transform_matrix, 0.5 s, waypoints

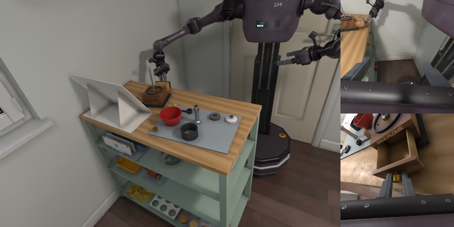R 359 -595 926, 69 43 -58, 12 -86 -50, 19. L 289 103 1088, -31 -88 -36, -95 33 0, 110. Base. Camera 1443 98 1574, -69 -44 -58, -44 89 -15
right matrix: 0.712 0.118 0.692 0.359 -0.277 -0.858 0.432 -0.595 0.645 -0.499 -0.579 0.926; gripper: 0.019
left matrix: -0.115 -0.945 -0.305 0.289 -0.338 0.326 -0.883 0.103 0.934 0.001 -0.357 1.088; gripper: 0.110
base: 0.000 0.000 0.000

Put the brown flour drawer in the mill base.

right matrix: 0.711 0.118 0.693 0.421 -0.277 -0.859 0.430 -0.588 0.647 -0.498 -0.578 0.924; gripper: 0.000
left matrix: -0.115 -0.945 -0.305 0.289 -0.336 0.326 -0.884 0.103 0.935 0.001 -0.355 1.088
